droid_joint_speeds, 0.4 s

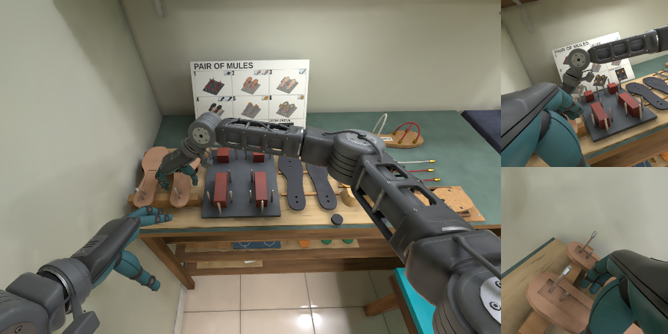R joints 69 44 -73 77 90 -53 -24, 654 -205 947, 1 2 -100, 64 77 2, 70, tips 15 4 125, 24 89 126, 6 90 125, -10 40 66. L joints 36 7 -28 120 50 -93 19, 437 -51 1107, -14 -39 -91, -70 69 -18, 96, tips 15 12 123, 21 -106 124, 4 -106 125, -13 -107 122. Torso joints 362. Head -46 50. Camera 213 -56 1522, 44 -46 -77, -72 -69 0

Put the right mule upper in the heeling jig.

[0.00, 0.00, 0.00, 0.00, 0.00, 0.00, 0.00, 0.36, 0.000, 0.010, 0.000, 0.000, -0.009, 0.000, 0.002, -0.013, 0.000, 0.000, 0.000, 0.000, 0.00, 0.00, 0.00, 0.00, 0.00, 0.00, 0.00, 0.00, 0.000, 0.000, 0.000, 0.000, 0.000, 0.000, 0.000, 0.000, 0.000, 0.000, 0.000, 0.000, 0.000, 0.00, 0.00]
